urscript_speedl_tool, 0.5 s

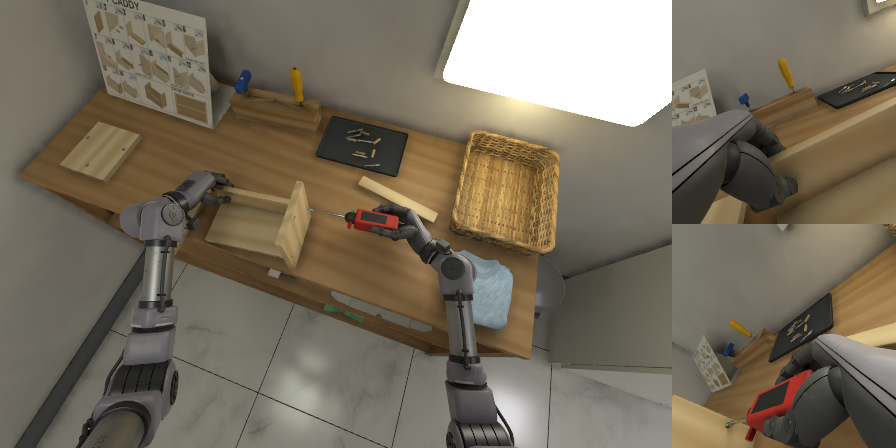R 103 668 309, -97 14 18, 21 17 96, 35, tips 15 19 125, 22 69 125, 5 70 125, -13 71 122, -32 64 109. L -293 692 396, 34 91 24, -20 32 -92, 9, tips 16 -38 124, 22 -62 126, 5 -61 126, -12 -61 122, -30 -55 109. Base. Head 0 66. Camera 1528, 0 91 41, 100 0 0

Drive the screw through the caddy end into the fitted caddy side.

speedl(in_tool([0.001, 0.000, 0.008, 0.00, 0.00, 0.00]), a=5) # right
rq_move(201) # right
set_thumb([0.000, 0.000, 0.000]) # right
set_index([0.000, 0.000, 0.000]) # right
set_middle([0.000, 0.000, 0.000]) # right
set_ring([0.000, 0.000, 0.000]) # right
set_little([0.000, 0.000, 0.000]) # right
speedl(in_tool([0.000, 0.000, 0.000, 0.00, 0.00, 0.00]), a=5) # left
rq_move(255) # left
set_thumb([0.000, 0.000, 0.000]) # left
set_index([0.000, 0.000, 0.000]) # left
set_middle([0.000, 0.000, 0.000]) # left
set_ring([0.000, 0.000, 0.000]) # left
set_little([0.000, 0.000, 0.000]) # left
set_base([0.000, 0.000, 0.000])
set_head([0.00, 0.00])
